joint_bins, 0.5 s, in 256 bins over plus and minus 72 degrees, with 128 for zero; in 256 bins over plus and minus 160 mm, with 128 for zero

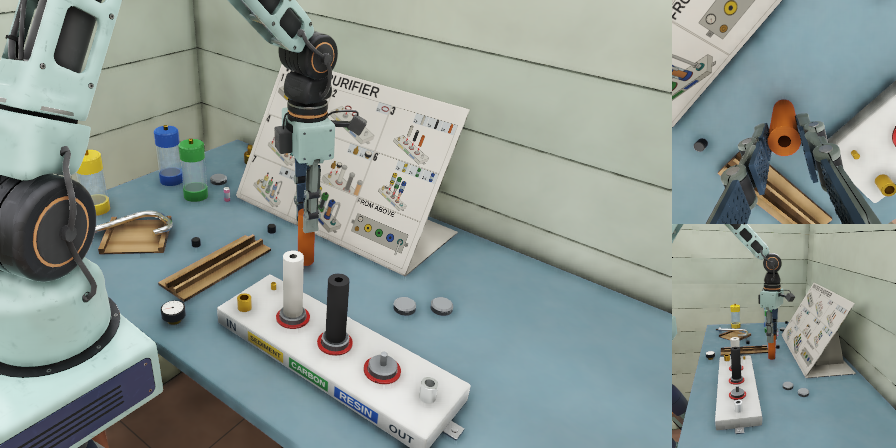R joints -20 27 -20 110 12 45 22, 489 31 954, 1 -1 -100, -46 -89 0, 28. Torso joints 377. Base. Camera -151 -564 1471, 66 54 -52, 66 -75 4

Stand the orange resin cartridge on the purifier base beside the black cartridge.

138 110 123 133 120 139 112 42 128 128 128 128
